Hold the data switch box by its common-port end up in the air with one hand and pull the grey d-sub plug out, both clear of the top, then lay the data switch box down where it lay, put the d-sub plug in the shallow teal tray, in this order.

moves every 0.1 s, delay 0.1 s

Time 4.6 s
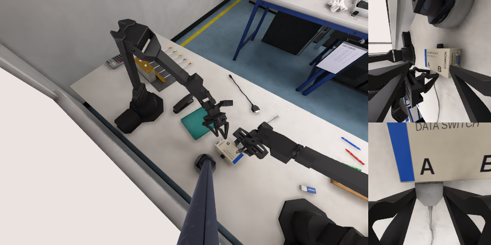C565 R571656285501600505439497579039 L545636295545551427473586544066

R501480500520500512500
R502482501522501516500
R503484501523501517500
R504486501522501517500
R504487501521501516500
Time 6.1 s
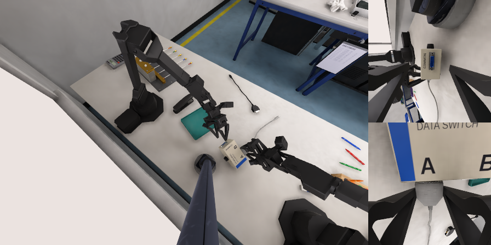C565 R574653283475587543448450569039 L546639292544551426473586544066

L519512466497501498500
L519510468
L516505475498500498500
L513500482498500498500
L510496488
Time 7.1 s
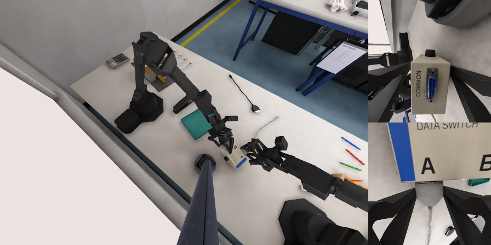C565 R574653283475587543448450569039 L551647281543550425472586542055

L504491495499500498460
L504490495499500498460
L504490495499500498490
R498489504 L505488497499500498490
R501481510 L509480502498500498490
R505472517502500501500 L514468509497499499500
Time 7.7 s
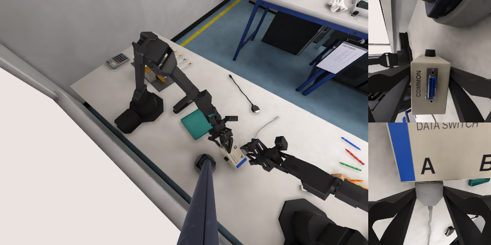C565 R574653283475587543448450569039 L552647281542551425472586542046

R511459529 L520452520496498499500
R516449537503501501500 L525439529496497499500
R517448537 L526439530
R516453531 L523445525
R511462524 L519456518
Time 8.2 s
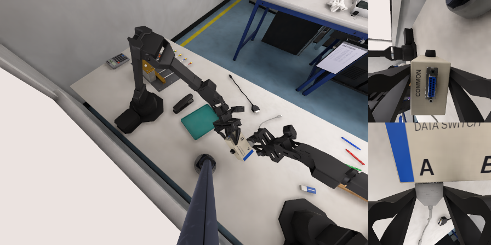C565 R580641293476588542446452569039 L558634290542551424467586539046

R507469518 L515463512
R503476513
hold
hold
hold
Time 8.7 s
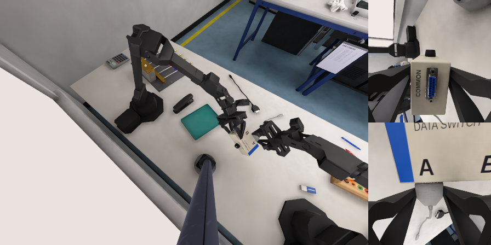C565 R582637296476588541446453570039 L560631293541551424468586540046

hold
hold
hold
R503483509503506505500 L501478494497501496500
R508484511502512507500 L496479487497503497500
R515486510500517508500 L493479482496505497500
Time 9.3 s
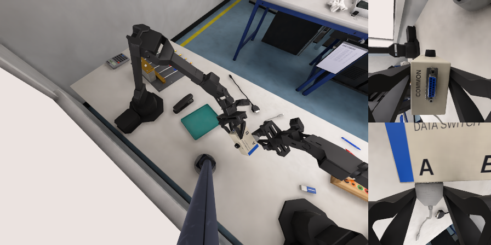C565 R582637295476588541448453571039 L560631293541551424468586540046

R521489510499519507500 L490479479496506497500
R522491509500511502500 L489478479
R522493509503502498500
R522493510505495494500 L490479480
R521494510506489492500 L490479481
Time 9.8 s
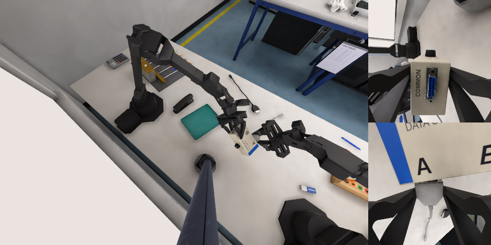C565 R583637295475588541454452575039 L560630292541550423467586539046

R521495509506487490500
R521495509506487490500 L490479482
R521495510506490491500 L489480481498507497500
R522496510505494492500 L487480479
R527498510502503496500 L484480476497509497500
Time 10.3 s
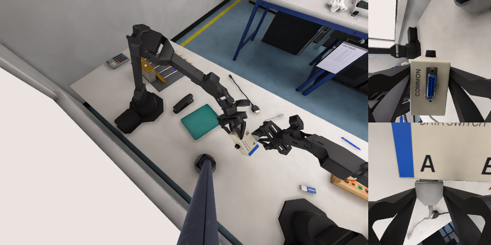C565 R582636296474587541437453561039 L560630292541550423468586539046

R532499510499511499500 L481480471497510498500
R535501509497518501500 L480480469
R538503508495522503500 L480480468497511498500
R539503509495523503500 L480480468
R539503509496522503500
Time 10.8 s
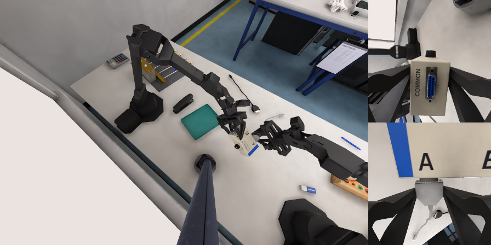C565 R582637295475588541447453570039 L559630291539550423468586539046

R539503509497519501500
R520499505
hold
hold
hold
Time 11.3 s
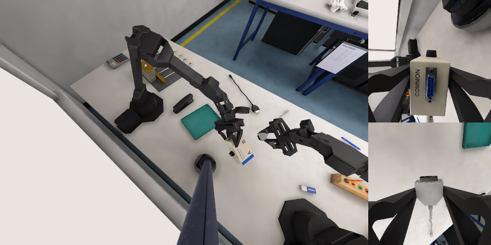C565 R593639298482589541460455580039 L553630283531549419471586541045

L505487496498498498500
L505494492499497500500
L506504486501496503500
L506514481502496505500
L506517481503497505500
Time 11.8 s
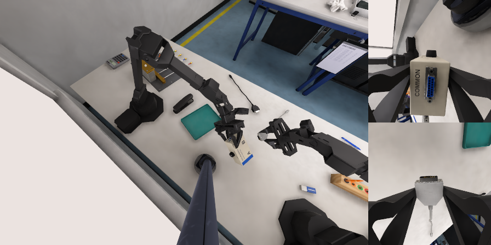C565 R593639297482589541460455580039 L554635282532553421464583542045

L507514485502497504500
L507508490501498502500
L507502493500498501521
L507495494
hold
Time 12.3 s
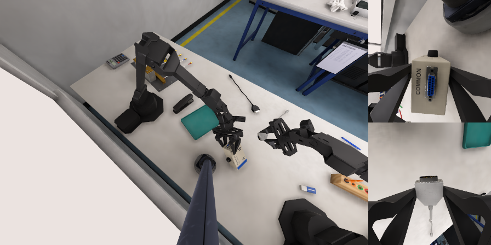C565 R593639297482589541460455580039 L554643279530558425457579544058

hold
L505490496
L502498501498500496500
L498507507497500496500
L494515513497500496500
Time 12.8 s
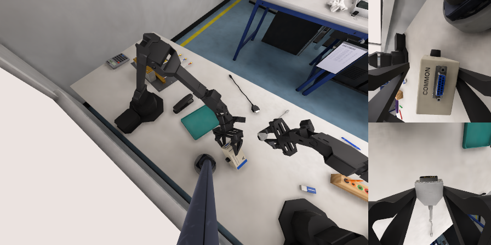C565 R593639297482589541460455580039 L554644279530557424459580544066

L493518520
L492515522497498498500
L492511523498498499500
L490505522500498501500
L491499521502499503500
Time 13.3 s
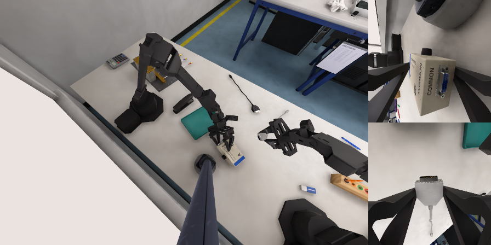C565 R593639297482589541460455580039 L550653287531556424459581543066

L494493516503499502500
L498487509
L501486505
hold
L503485503
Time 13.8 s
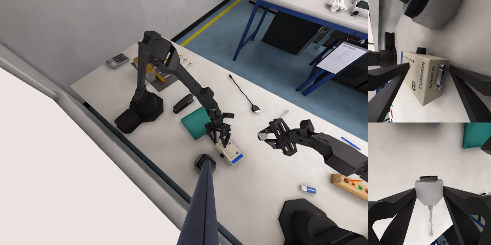C565 R593639297482589541460455580039 L547655290529560426456577546066

L500477512503496497500
R496494503501500501500 L496467524508492496500
R485493507500502502500 L491456541514488494500
R470491514498504504500 L485449556518486493500
R451487522497506505500 L480448567520485492500
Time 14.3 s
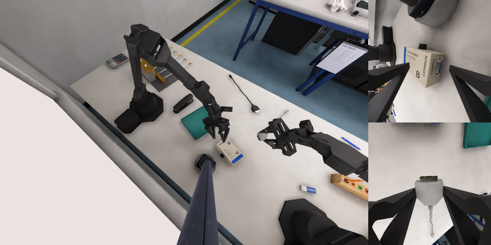C565 R590639298482590539463457582039 L544646300537568437452572550066

R437484528495507506500 L476451574520485492500
R429483530495508507500 L474456579520487493500
R426483532494509507500 L472461583519488493500
R424483532494510507500 L471465585519488494500
R423485532493510508500 L470468583517488495500
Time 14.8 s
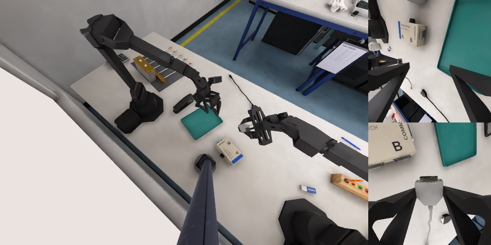C565 R565636309479592532478464590039 L533630330551578464446562558066

R423488531492511509500 L472472575515489496500
R424493530491512510500 L475476566512491497500
R428502528490515511500 L479481551509493497500
R433512525488516512500 L484486536507496498500
R446522520488517513500 L490490521504498498500
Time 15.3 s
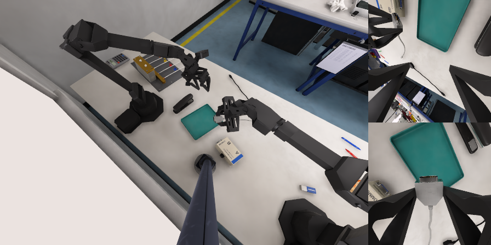C565 R537639320473594522500477597039 L524622355557581483441554560066

R460528515488516512500
R474529511490515511500
R484525508492512510500
R491516507495509508500
R496507507498507507500
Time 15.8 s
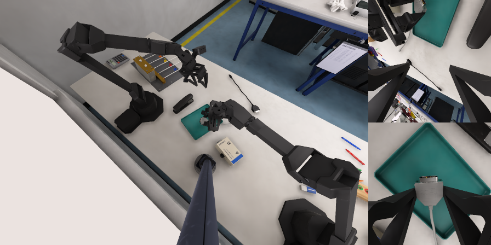C565 R526655323465593512520495598039 L523622357557581485441553561066

R499499507
R499496505
hold
hold
R499495502
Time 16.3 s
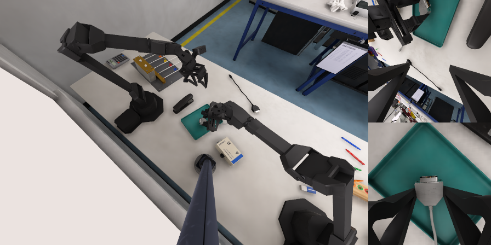C565 R526656324463592512523496597039 L523622357556581485441553561066

R499497503501501501510
hold
hold
R498493503501501502500
R498489503502501502511
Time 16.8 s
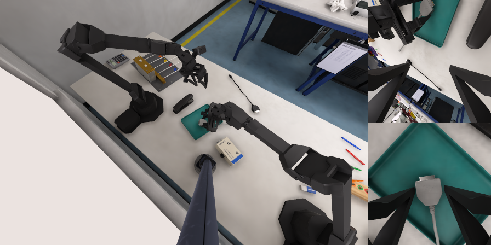C565 R526658324463592512523497597049 L523622357556581485441553561066

R499478504503502502500
R501464504506503501508
R504443505509504501500
R508421504514504501500
R514410500517505501500
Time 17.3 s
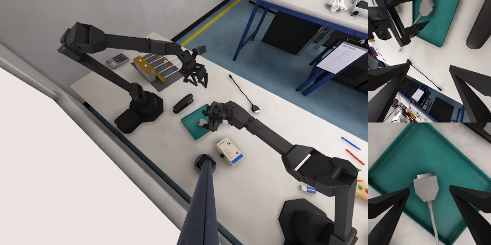C565 R529651325466592517527492596066 L523622357556581485441553561066

R521413493517505501500
R526427486516504501500
R530442481514504501500
R526458481511503502500
R519469484509502502500
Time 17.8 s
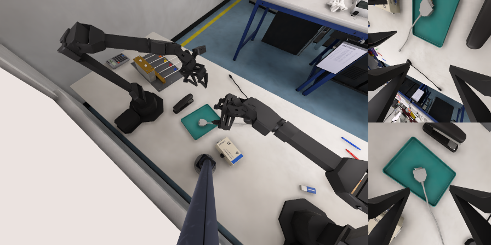C565 R539631320469589534532476592066 L523622357556581485441553561066

R510476490
hold
hold
R499480499
hold
